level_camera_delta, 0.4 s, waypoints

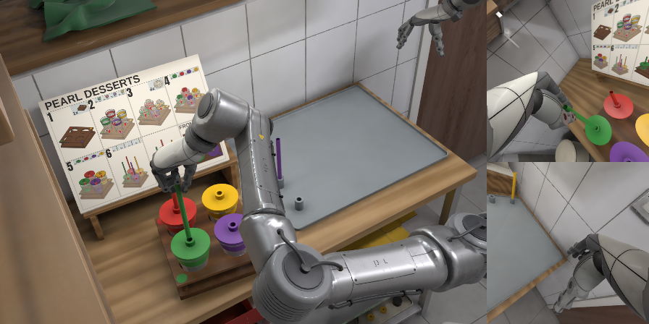R 455 865 1377, 0 100 0, -80 0 60, 104, tips 9 -10 133, 25 112 135, 6 113 135, -11 113 131. L -205 797 790, -4 100 0, 100 4 6, 1, tips 16 -38 134, 17 -61 136, 7 -49 68, -11 -47 60. Base. Camera 1112, -5 68 73, 100 8 0

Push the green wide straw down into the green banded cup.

R500500500r500500500 L501502500500500500499t500491497i501509497m500500500r500500500 B500500500
